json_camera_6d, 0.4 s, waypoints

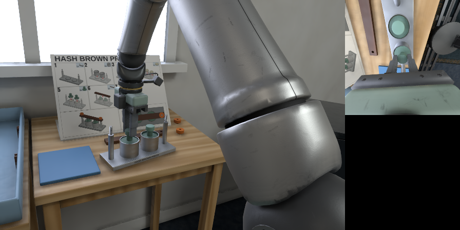R -127 44 764, -8 93 36, 62 33 -71, 26. Base. Camera 421, 8 -93 -36
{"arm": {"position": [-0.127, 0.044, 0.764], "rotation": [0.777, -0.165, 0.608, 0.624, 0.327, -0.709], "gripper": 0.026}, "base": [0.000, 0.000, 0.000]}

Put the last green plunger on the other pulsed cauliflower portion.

{"arm": {"position": [-0.129, 0.047, 0.767], "rotation": [0.775, -0.165, 0.609, 0.626, 0.325, -0.709], "gripper": 0.000}, "base": [0.000, 0.000, 0.000]}
